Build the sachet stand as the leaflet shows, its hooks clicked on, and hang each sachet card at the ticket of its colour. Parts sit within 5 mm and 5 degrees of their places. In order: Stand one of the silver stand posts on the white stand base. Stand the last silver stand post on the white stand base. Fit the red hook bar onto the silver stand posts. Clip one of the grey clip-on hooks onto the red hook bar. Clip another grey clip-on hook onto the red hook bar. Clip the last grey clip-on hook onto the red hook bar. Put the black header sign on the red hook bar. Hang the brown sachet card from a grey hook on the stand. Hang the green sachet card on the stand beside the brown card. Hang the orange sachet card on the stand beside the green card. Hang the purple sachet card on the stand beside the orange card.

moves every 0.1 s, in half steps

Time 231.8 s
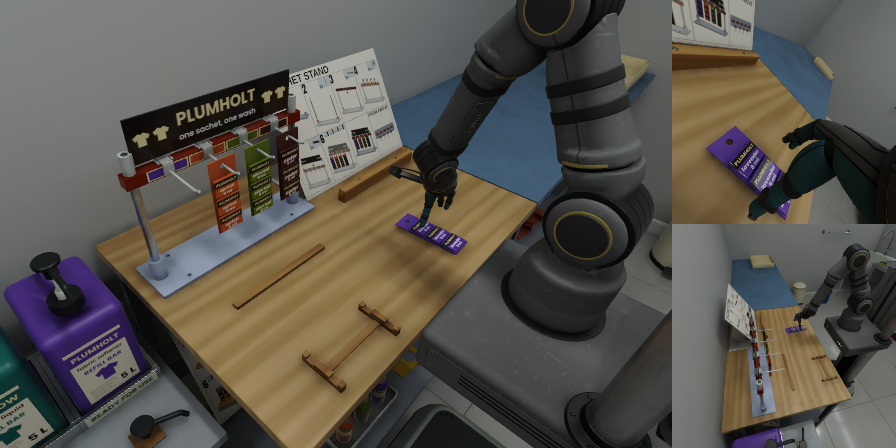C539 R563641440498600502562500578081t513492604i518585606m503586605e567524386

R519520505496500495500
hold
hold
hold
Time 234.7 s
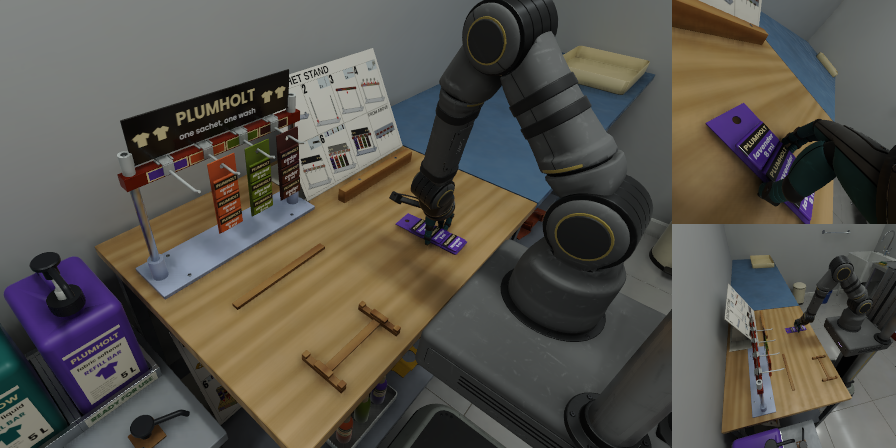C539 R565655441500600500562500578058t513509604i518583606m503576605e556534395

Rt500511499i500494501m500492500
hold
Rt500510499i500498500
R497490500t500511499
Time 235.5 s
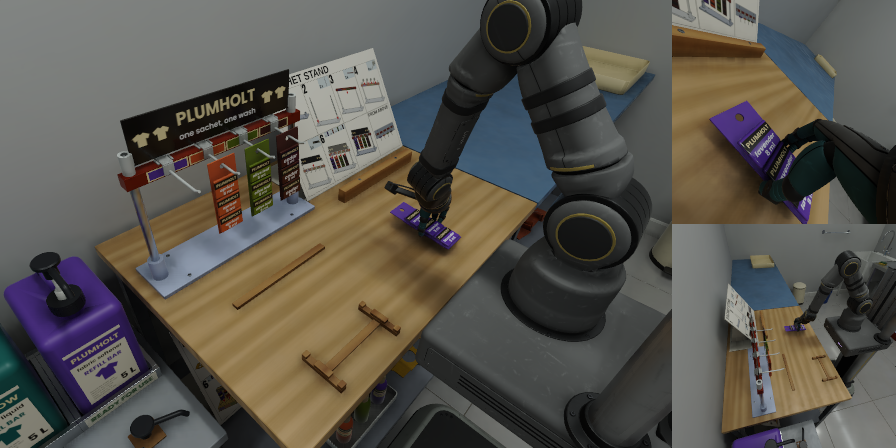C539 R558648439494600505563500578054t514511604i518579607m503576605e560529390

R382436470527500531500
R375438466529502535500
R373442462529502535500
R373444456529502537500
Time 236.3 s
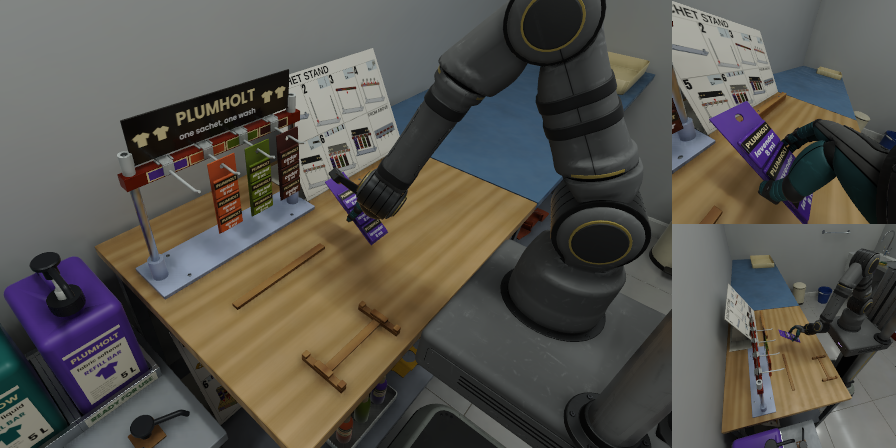C539 R517630425458583536564499577054t514511604i518578607m503576605e559524375

R381466422532502537500
R382470418531500539500
R387472414533500540500
R391476415533500540500
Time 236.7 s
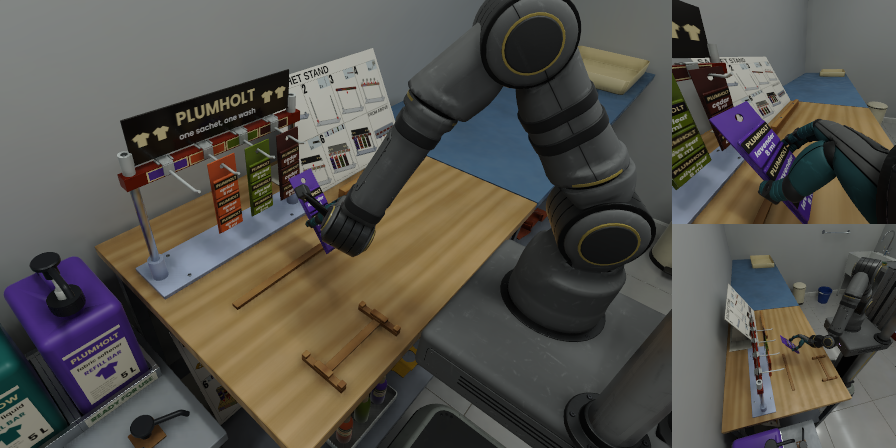C539 R497624413443565550565498576054t514511604i518578607m503576605e550529369

R399478418533500540500
R407482421533500540500
R415484427534500541500
R422488431534502541500
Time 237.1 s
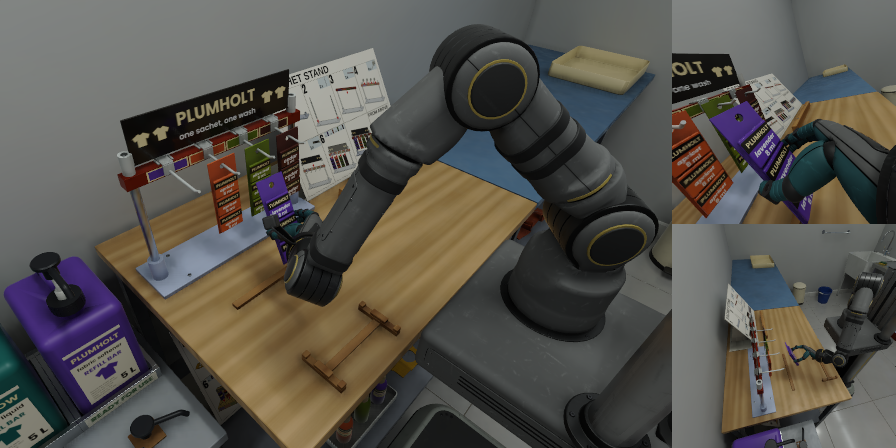C539 R482620400432541560566499575054t514511604i518578607m503576605e540537362

R428490433534502541500
R434490435533500540500
R436490436533500540500
R440492450529500535500t498510499
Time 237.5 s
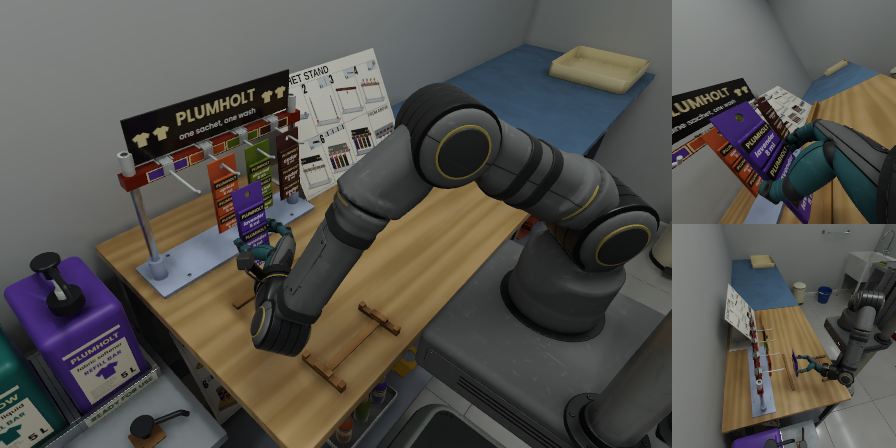C539 R472618391427517566567499575054t514511604i518578607m503576605e532550354

R445494470522500527500
R457496490515500517500
hold
R489498502504498505500
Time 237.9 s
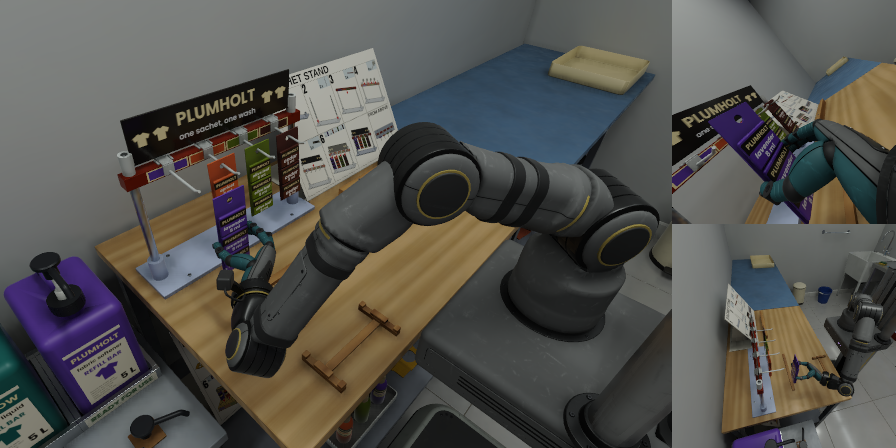C539 R464617387426501567567500574054t512511604i518578607m503576605e528559350

hold
Rt501511499
R500500503500500500500
hold
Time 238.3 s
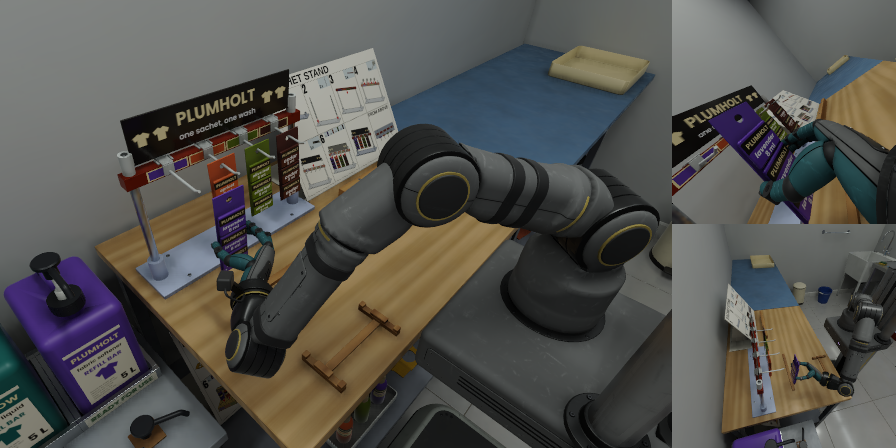C539 R463617387425500567567500575054t513511604i518578607m503576605e528560350

hold
R502498501
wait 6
R479502511500500497500
R457504520501500496500
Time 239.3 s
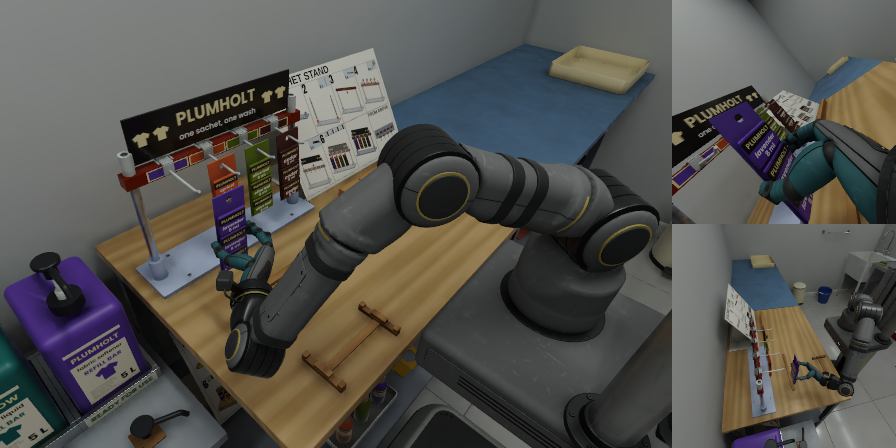C539 R463617387425500567567500575054t513511604i518578607m503576605e528560350

R443506529500500493500
R441504531502500494500
R450504530501500496500
R460504530
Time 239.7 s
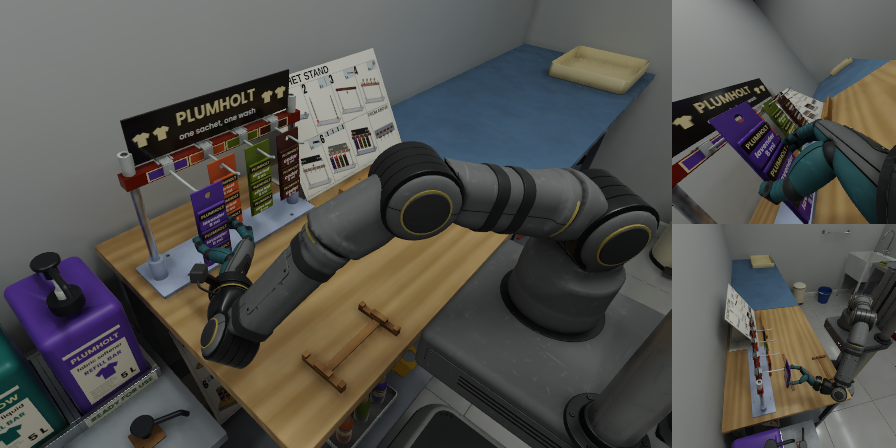C539 R454618392426502567567497574054t513511604i518578607m503576605e526567352

R467506527
R471506528
R469504531
R463502535
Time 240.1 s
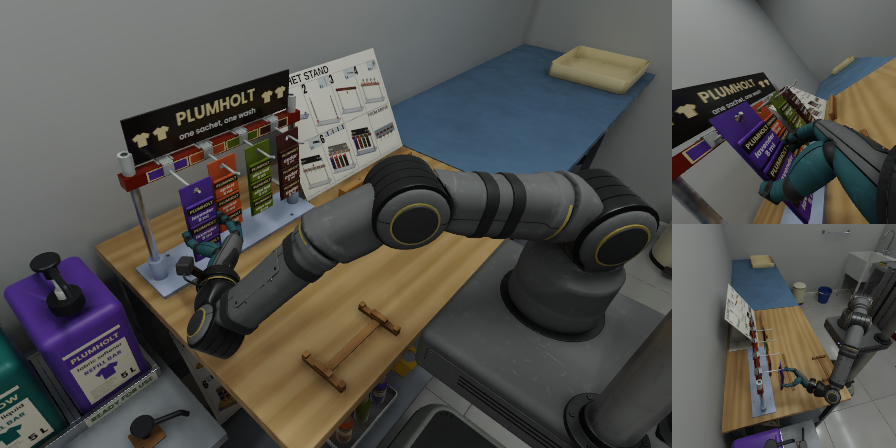C539 R448619396426502567567497574054t513511604i518578607m503576605e525572354

R459500537
R463500535
R475500526
hold
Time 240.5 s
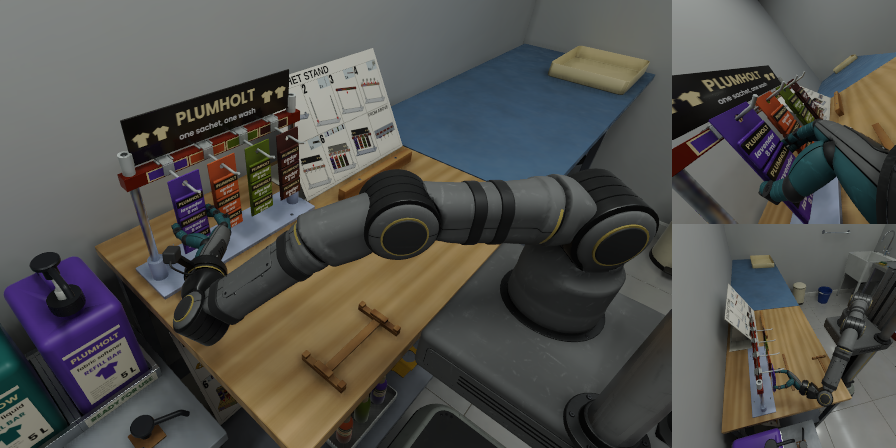C539 R442619402426502567567497574054t513511604i518578607m503576605e524578357

R495498506
hold
hold
hold
Rt500505500i500499500m500495500
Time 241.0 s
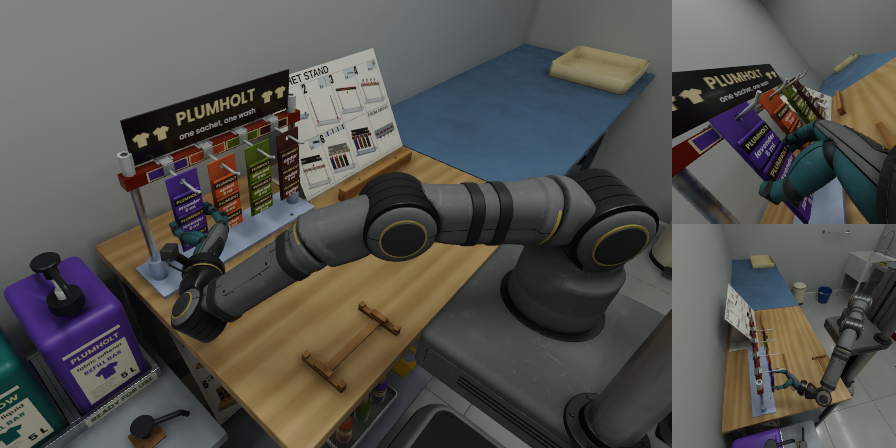C539 R441619402426502567567497574054t513511604i518578607m503576605e524579357

Rt501500500i500499500m500499500
Rt500499500i500501500m500501500
R502500501t500499500i500502500m500502500
Rt500498500i500503500m500503500
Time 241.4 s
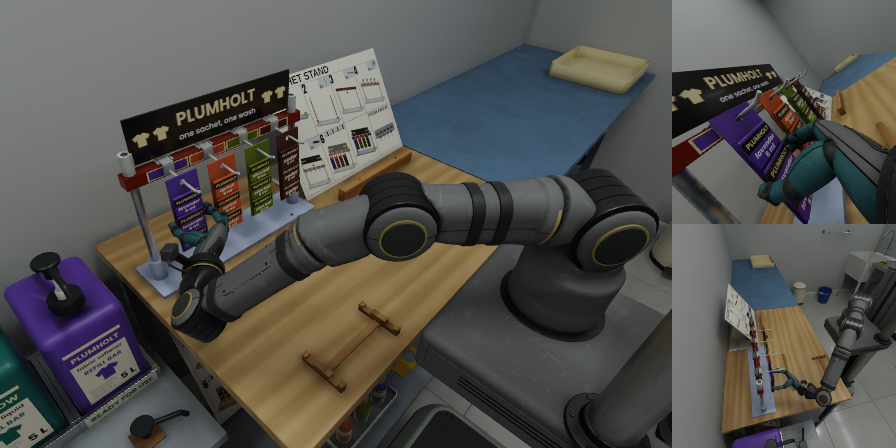C539 R441619402426502567567497574057t513509605i518579607m503578605e524579357

hold
Rt500497500
Rt500493500i500501500m500499500
Rt500493500i500501499
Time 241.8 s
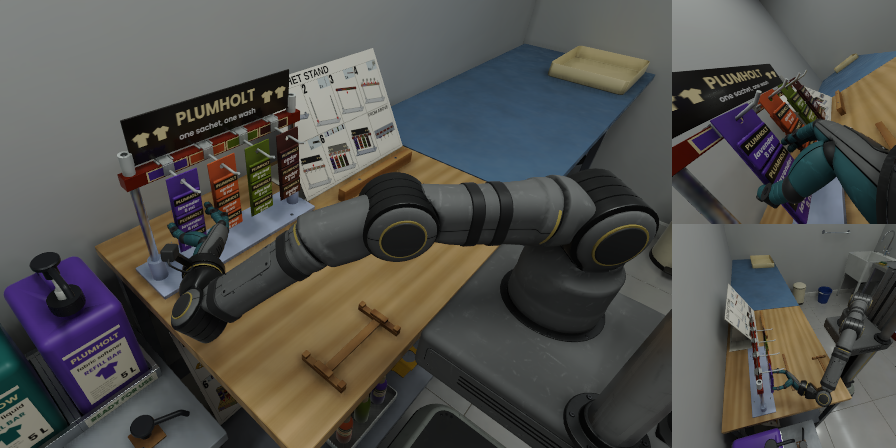C539 R441620402426502567567497574063t513505605i518581607m503580605e524579357

R503498500i500500499
R510498493i500499499
R521498483i500502499
R525498481i500500498
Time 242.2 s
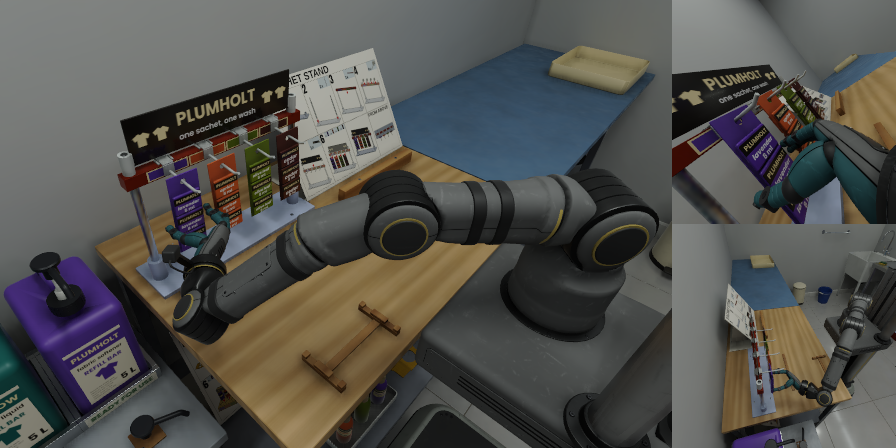C539 R442619401426502567567497574065t513501605i517578607m503579605e524578357

R518498486i500501498
hold
hold
hold
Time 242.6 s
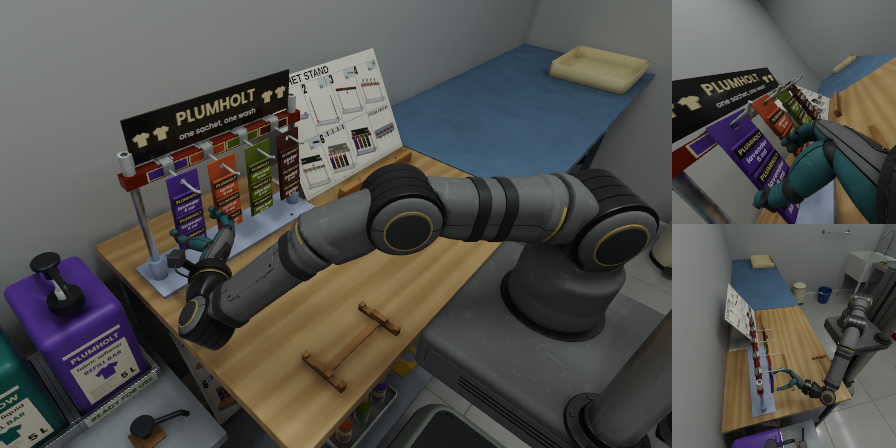C539 R445619399426502567567497574066t513501605i518579605m503579605e524575356

R518498486t500496500i500503500m500503500
R539498469t500491500i500508500m500509500
R565496444t500490499i500509499m500511500e514444465
R583494427i500507499e517438461
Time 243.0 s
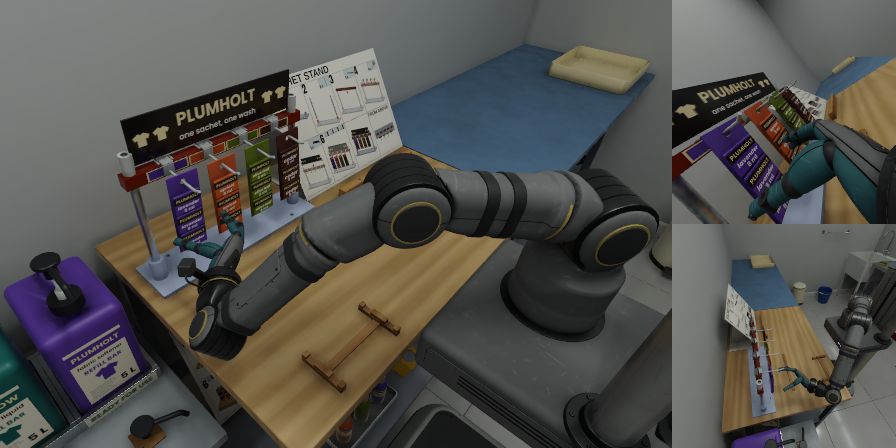C539 R451619393425503567567497575081t513491604i518587605m503588606e525571354

R595494419t500497499e521438459
R596494417
R583496427
R565496444
